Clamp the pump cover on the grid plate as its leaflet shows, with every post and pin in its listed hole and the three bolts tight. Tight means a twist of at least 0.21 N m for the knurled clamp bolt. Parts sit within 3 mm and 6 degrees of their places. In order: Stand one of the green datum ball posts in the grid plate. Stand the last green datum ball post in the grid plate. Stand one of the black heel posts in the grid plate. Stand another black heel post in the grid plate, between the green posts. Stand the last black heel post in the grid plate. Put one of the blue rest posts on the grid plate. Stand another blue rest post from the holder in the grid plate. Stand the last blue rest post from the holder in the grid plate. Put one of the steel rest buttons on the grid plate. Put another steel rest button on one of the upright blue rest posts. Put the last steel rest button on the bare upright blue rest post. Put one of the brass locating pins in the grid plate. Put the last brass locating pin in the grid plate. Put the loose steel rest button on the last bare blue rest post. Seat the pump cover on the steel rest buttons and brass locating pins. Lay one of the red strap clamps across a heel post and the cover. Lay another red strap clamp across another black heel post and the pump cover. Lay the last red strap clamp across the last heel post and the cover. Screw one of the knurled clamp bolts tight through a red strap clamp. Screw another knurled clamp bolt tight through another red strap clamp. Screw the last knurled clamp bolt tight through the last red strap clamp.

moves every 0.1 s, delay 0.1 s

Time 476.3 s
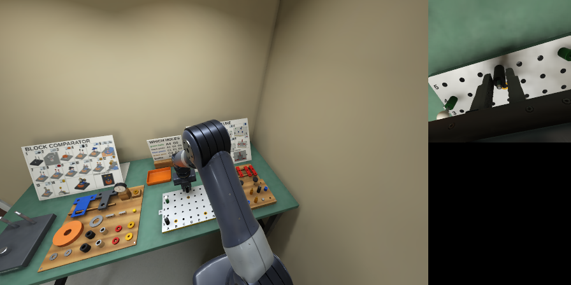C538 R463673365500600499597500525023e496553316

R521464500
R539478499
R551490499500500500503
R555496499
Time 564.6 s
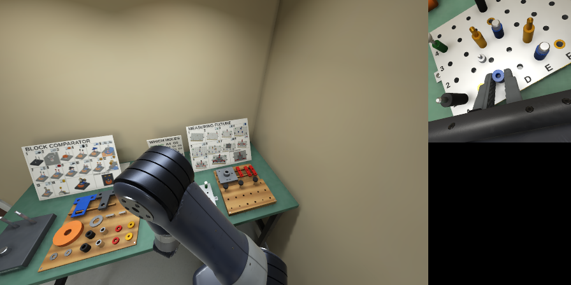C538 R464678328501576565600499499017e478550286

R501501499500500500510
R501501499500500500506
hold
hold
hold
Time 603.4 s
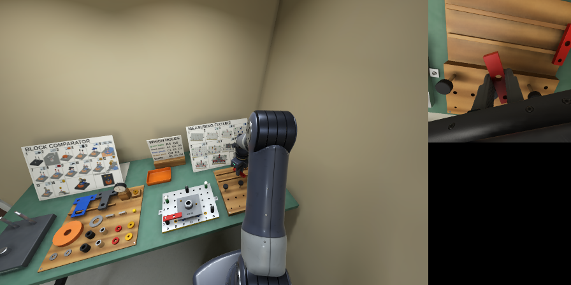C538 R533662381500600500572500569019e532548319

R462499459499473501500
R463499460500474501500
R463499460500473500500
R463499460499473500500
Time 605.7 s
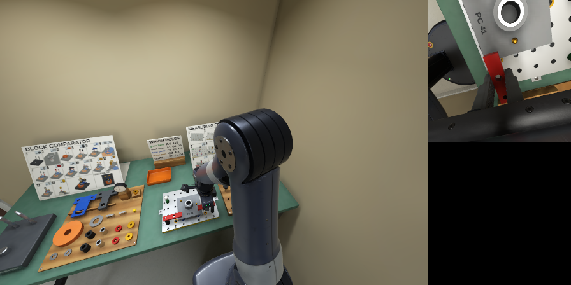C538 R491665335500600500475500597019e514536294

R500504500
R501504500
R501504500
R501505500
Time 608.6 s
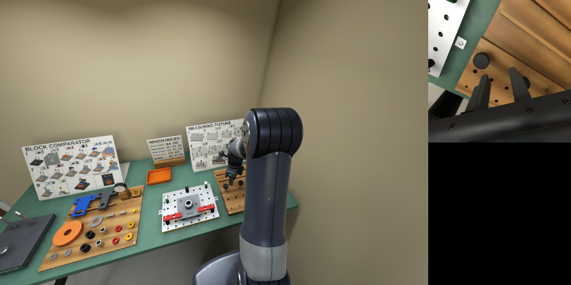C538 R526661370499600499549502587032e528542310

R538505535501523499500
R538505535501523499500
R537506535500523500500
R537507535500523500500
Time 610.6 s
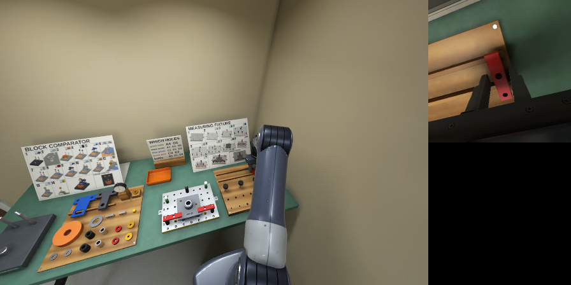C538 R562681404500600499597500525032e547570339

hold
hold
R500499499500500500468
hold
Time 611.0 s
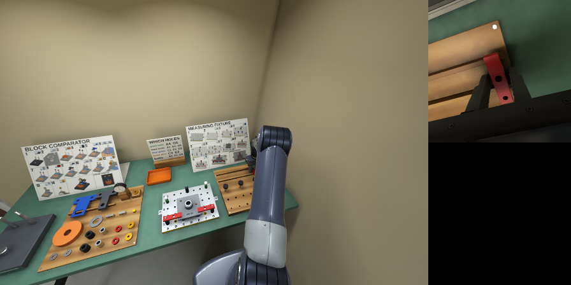C538 R562682404500600499597500525032e547571340

hold
hold
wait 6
R500499498
hold
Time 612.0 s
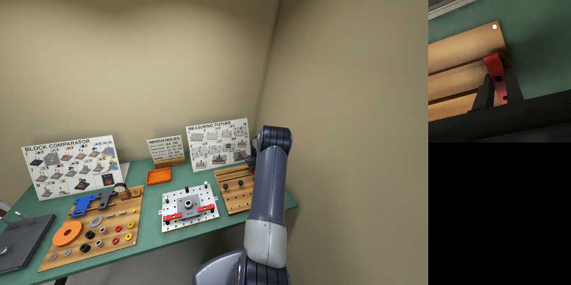C538 R562682404500600499597500525019e547571340

hold
hold
R499486498
R496474497501498500500
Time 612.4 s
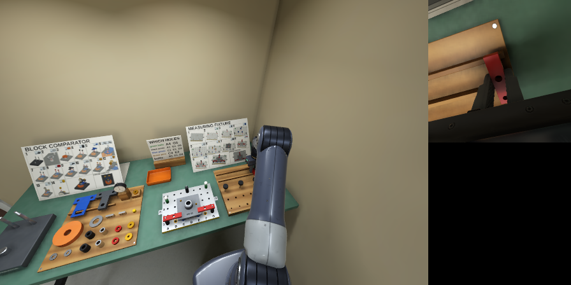C538 R562682404500600499597500525019e547571339

R485471492501486500500
R473475487499473500500
R465482483499466500500
R462489481499464500500
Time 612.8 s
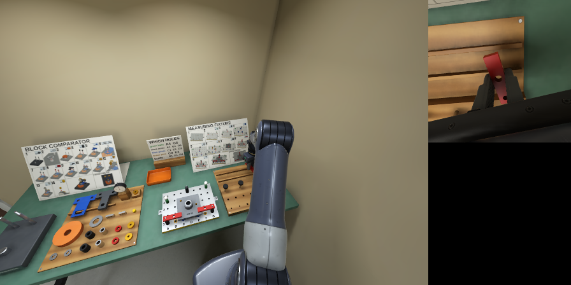C538 R554670400500600500587500550019e543562334

R461493481500464500500
R460495481500464500500
R461496481499464500500
R460496480499463500500
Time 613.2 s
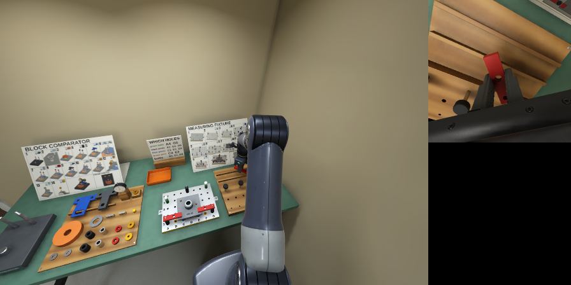C538 R537668392501600499548500588019e534555328

R461496480500463501500
R462496481500464501500
R461496481499464500500
R461496482499464500500
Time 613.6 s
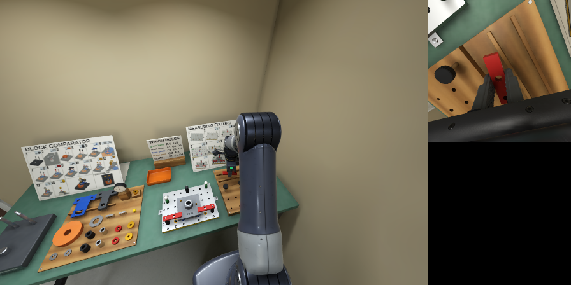C538 R520666384501600499494501600019e526550323

R461496481500464500500
R461496481500464500500
R461496481499464500500
R461496481499464501500
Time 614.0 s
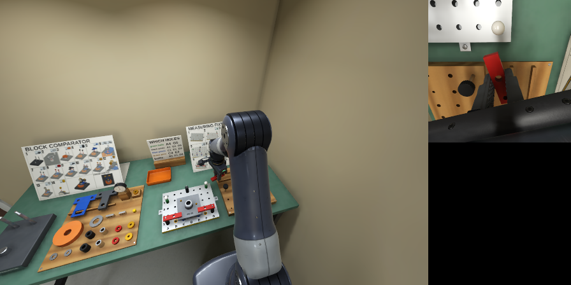C538 R502665376502600499442501582019e518547318

R462496481500465501500
R462496481500464500500
R461496481500464500500
R461496482499464501500
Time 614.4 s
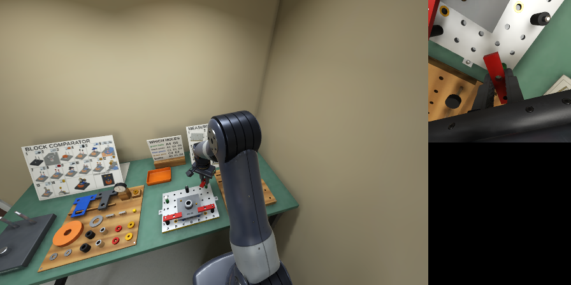C538 R485664368502600500408502540019e510546313

R461497481499464501500
R463500482500465500500
R470504485500472500500
R479508489500480501500
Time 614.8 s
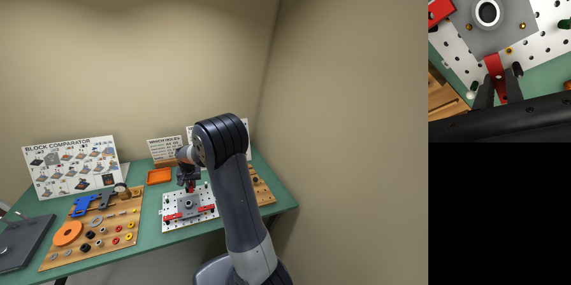C538 R469663360502600501401502488019e503546309

R490506495500490501500
hold
R501499500
R501499499500500500500
hold
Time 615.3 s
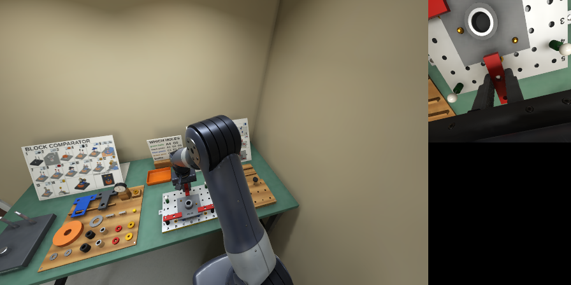C538 R465665358501600500403501475019e500547309

R500501499499500501500
R500503498
R501504498
R501504498
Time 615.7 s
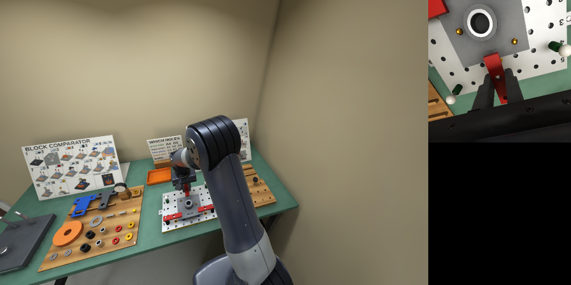C538 R464666358500600499403500475019e500547309

R501504499
R501504500
R501505500
R501506500
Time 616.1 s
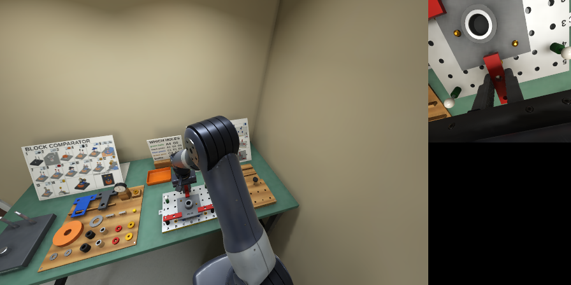C538 R464668358500600499403500475019e499548310

R501506499
R501505499
R501503499
hold
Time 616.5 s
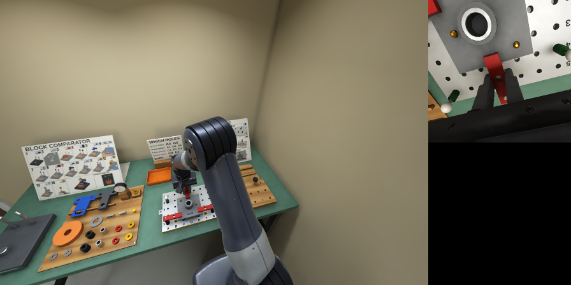C538 R464671357500600499403500475019e498549311

hold
R501500500500500501510
R501500500500500501508
R501500500500500500500
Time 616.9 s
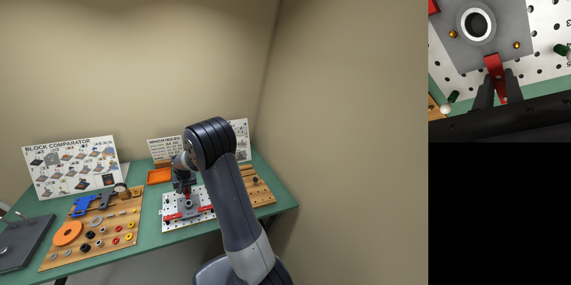C538 R464671358500600500403500475023e498549311

hold
R500494499
R501484499
R509475500500502500500
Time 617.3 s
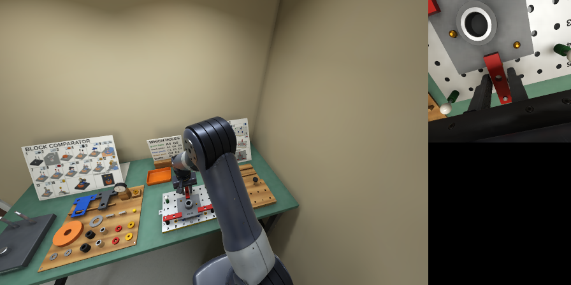C538 R464671357500600500403500475027e498549311

R521472502500505500500
R534477504500508500511
R543486506500510500500
R548493506499511500500
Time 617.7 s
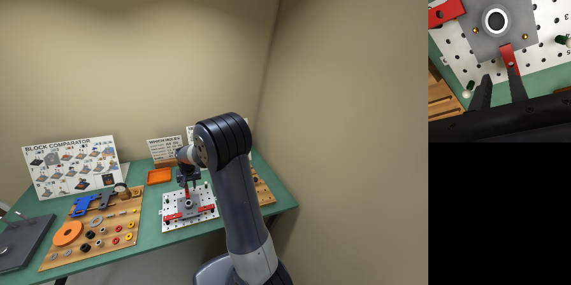C538 R472660359500600500402500481032e505544306

R548498506499511500500
R549499507500511500500
R550499507500511500500
R548501506500510499500
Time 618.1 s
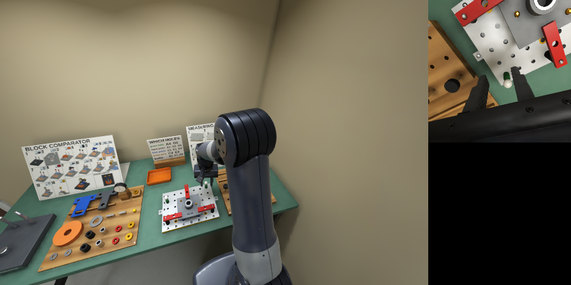C538 R493659362499600499400499498038e515541305

R545503506500510499500
R537505505500508500500
R527509503500506500500
R515509501
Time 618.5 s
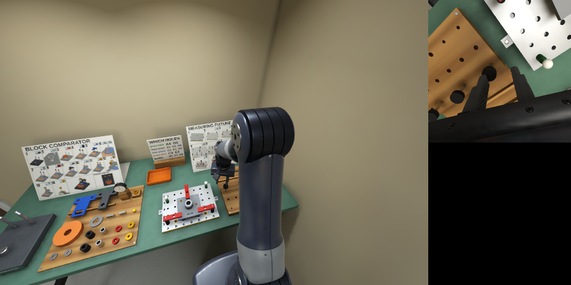C538 R512660365498600499401499512038e523540307

R505504501500501499500
R501500500
hold
hold
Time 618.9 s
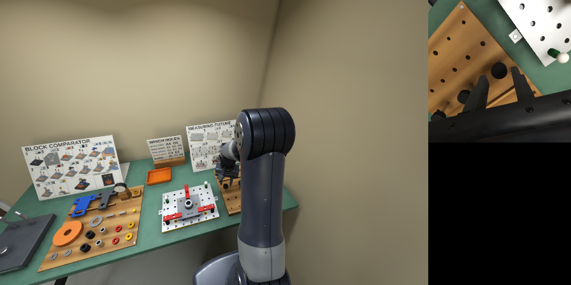C538 R515662365499600499401499515038e524541308

R500506499501500500500
R500512499
R500514499
R500511499
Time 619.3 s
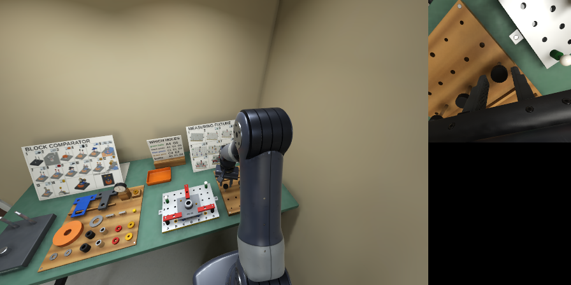C538 R515666365499600500401499515038e524542310

R501507499
R501503499
hold
R500500500
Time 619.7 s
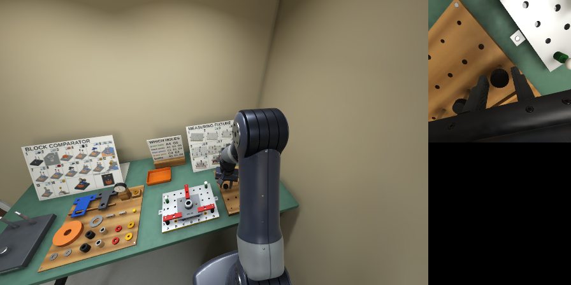C538 R515669365499600500401499515038e523543312

R500500500500500499462
hold
hold
hold
hold
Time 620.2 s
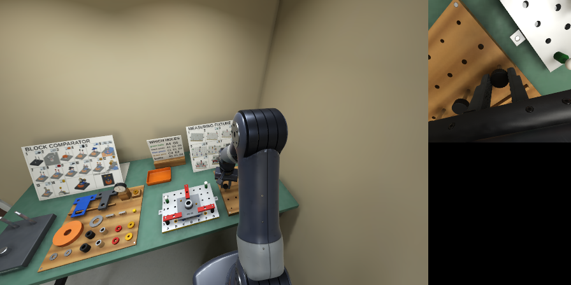C538 R515669365500600499401500515027e523544312

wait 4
R501500500
hold
hold
R501488499
R500476499
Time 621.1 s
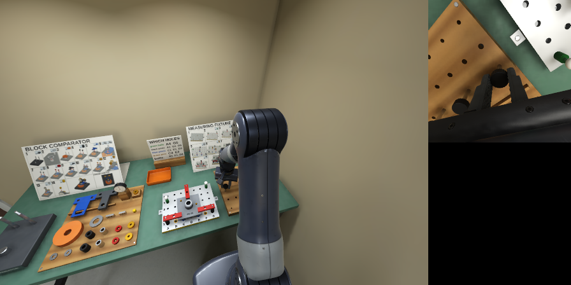C538 R515668365500600499401500515027e523544313

R493466498500497500500
R483462497500494500500
R470467494500490500500
R459476492500487500500
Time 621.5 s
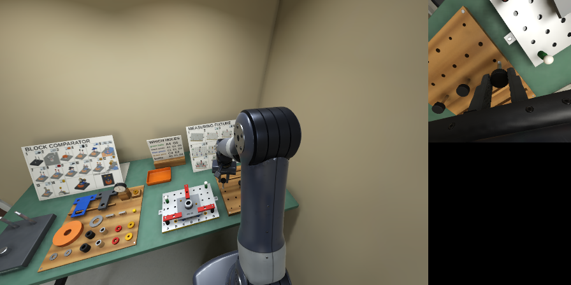C538 R510654364500600500400500509027e523539303

R453485492500485500500
R450490492500485501500
R450494492500485501500
R449496491499485501500
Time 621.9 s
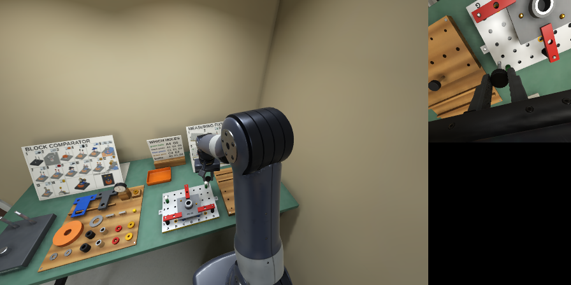C538 R490648361500600500401500487027e517538298

R451498492499486501500
R456501493500487501500
R466505494500490501500
R477507495500493500500
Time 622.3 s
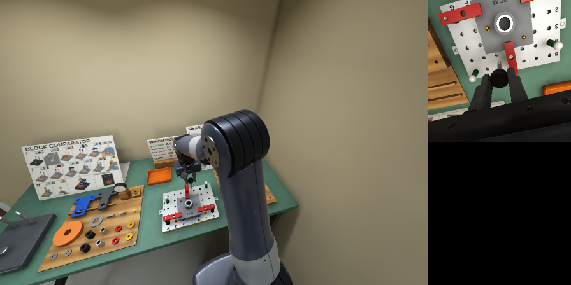C538 R469648357500600500406500467027e509540299

R489505498
hold
hold
hold
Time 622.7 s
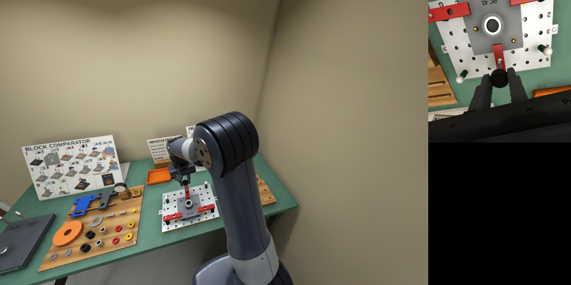C538 R465650357500600500407500463027e505541301

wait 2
R501502499500500501500
R500504499
R500505499500500501500
R501505499
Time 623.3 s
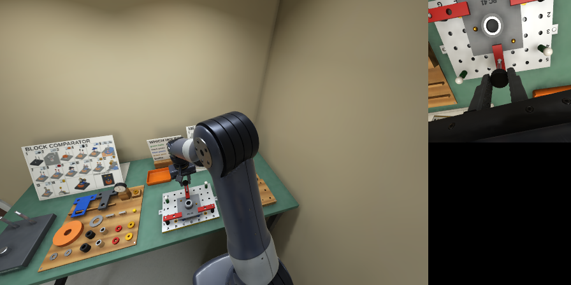C538 R465650357500600500407499463027e505541301

R501505499
R501505500
hold
hold
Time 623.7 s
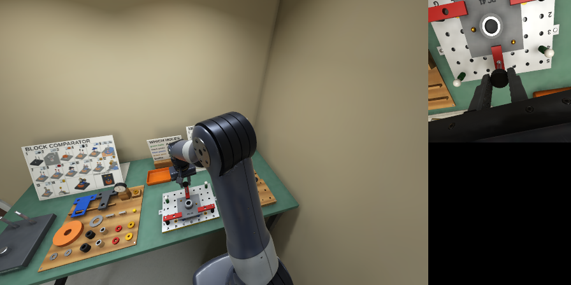C538 R465653356499600500407499463027e505542302

hold
R501505499
R501511500
R501517500
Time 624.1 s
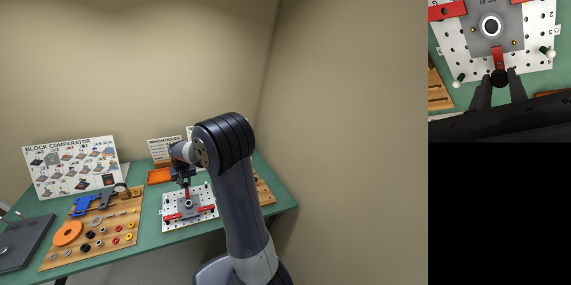C538 R465655356499600500407499463027e504542303

R501518500
R501517500
R501514500
R501511499
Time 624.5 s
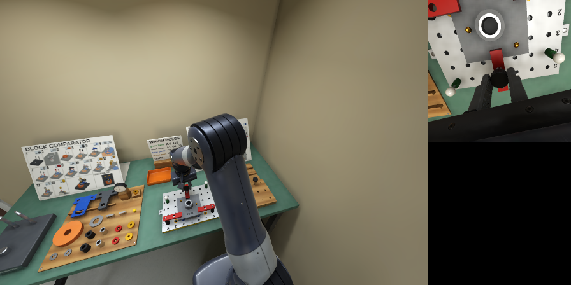C538 R465663357499600500407499463027e502545306

R501507499500504500500
R501503500500525500500
R500501500500547501500
R500501500500558501500
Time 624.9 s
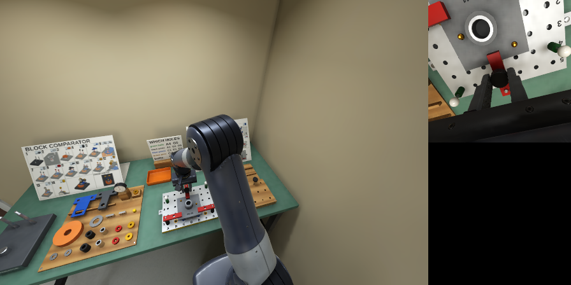C538 R465665357499600500401499487027e500546308

R500501500500560500500
R500501500500560500500
R500501500501561501500
R500501501501560501500
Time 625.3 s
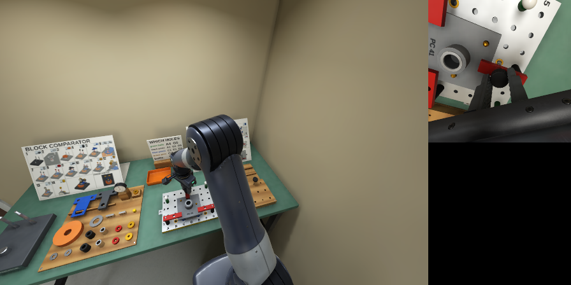C538 R465665357500600500427500569027e500546308

R500501501500560501500
R500501501500559501500
R500501501501560501500
R500501501501560500500
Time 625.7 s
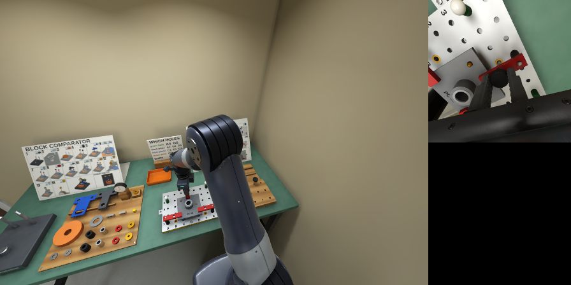C538 R465665357501600500508500600027e500546308

R501501501501561500500
R501501501501560501500
R501501501501561501500
R501501501501561500500
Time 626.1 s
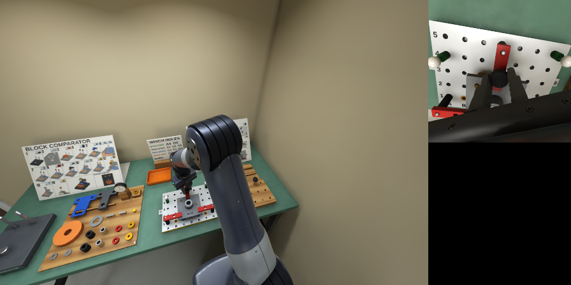C538 R465665357501600500583499556027e500547308

R501501501500560500500
R501501501500560500500
R501501500501561500500
R501501500501561500500
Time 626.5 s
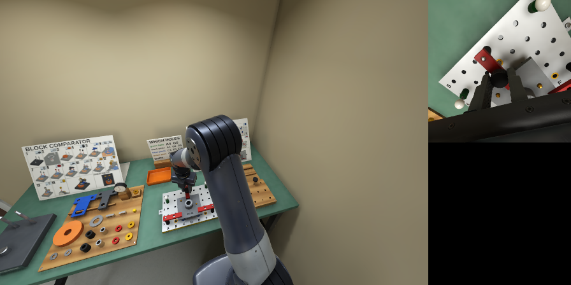C538 R465665357501600499596499470027e500547309

R501501500500560500500
R501501500500560501500
R501501500501560500500
R501501500500560500500
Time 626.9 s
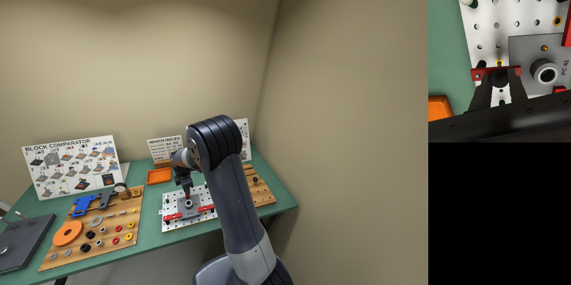C538 R465665357500600498537499407027e500547309

R501501500500560501500
R501501500501561500500
R501501500500556500500
R500501500500535500500
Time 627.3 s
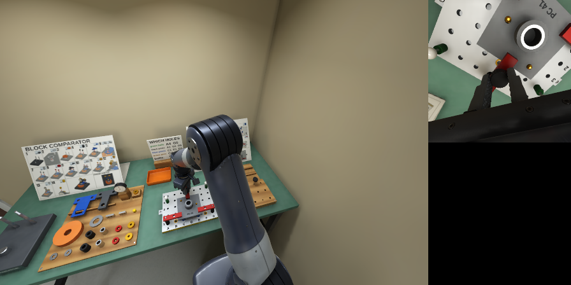C538 R465666357500600499451499413027e500547308

R500501500500513500500
hold
hold
R501501500500500500510
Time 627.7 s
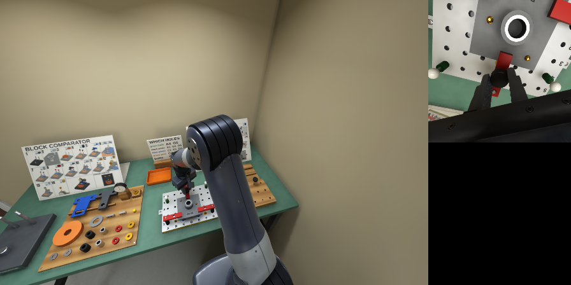C538 R465666357499600499434499425027e500547308

R501501500500500500508
hold
hold
R501499499500496500500
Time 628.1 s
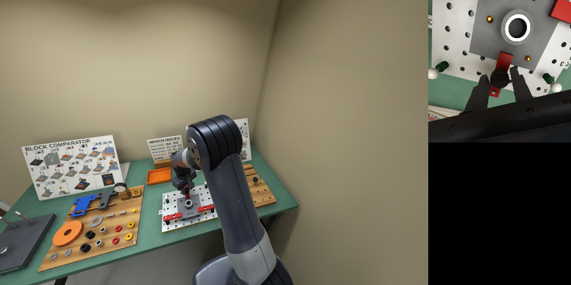C538 R465666357500600499434499425035e500547309

R501498499501475500500
R501497499501453500500
R501498500500443500500
R501499500500441500500
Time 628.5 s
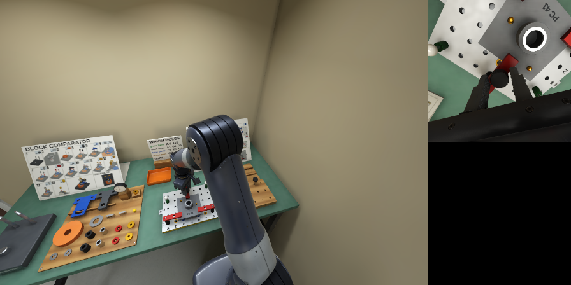C538 R465665356500600499475499403035e500546308

R501499500500440500500
R501499499500441500500
R501500500500440500500
R501500500500440500500
